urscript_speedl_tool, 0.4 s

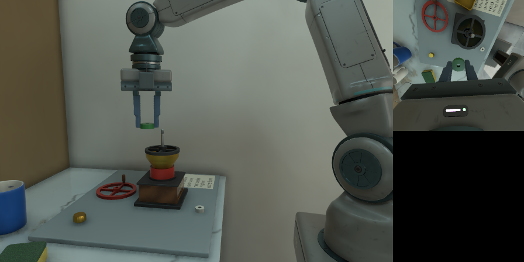R -114 86 616, 0 100 0, 98 0 18, 31. Camera 316, 0 17 99, 100 -1 0

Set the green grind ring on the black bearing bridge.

speedl(in_tool([0.127, 0.081, -0.001, 0.00, -0.01, 0.00]), a=5)
rq_move(207)
